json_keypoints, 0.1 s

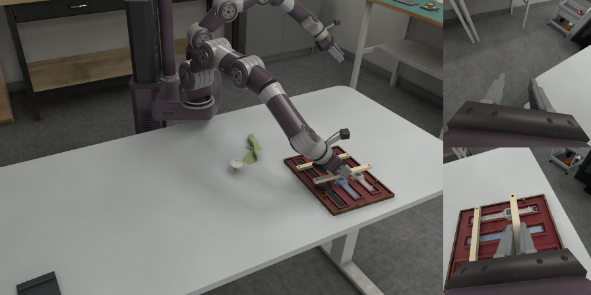R 531 -548 73, 68 27 -68, 37 -93 0, 15. L 705 277 114, 71 -16 -69, -21 -98 1, 50. Base. Camera 143 -1607 869, 1 83 -56, 100 0 1
{"right": {"points": [449.1, -580.4, 153.9, 524.7, -531.5, 72.7, 537.7, -563.7, 72.8]}, "left": {"points": [620.1, 296.8, 195.9, 697.9, 243.4, 114.0, 712.7, 311.4, 113.4]}, "base": [0.0, 0.0, 0.000]}

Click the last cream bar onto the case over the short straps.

{"right": {"points": [449.3, -580.5, 153.8, 527.5, -538.2, 72.5, 535.0, -556.8, 72.5]}, "left": {"points": [620.2, 296.6, 195.9, 698.0, 243.2, 114.0, 712.9, 311.2, 113.3]}, "base": [0.0, 0.1, 0.000]}
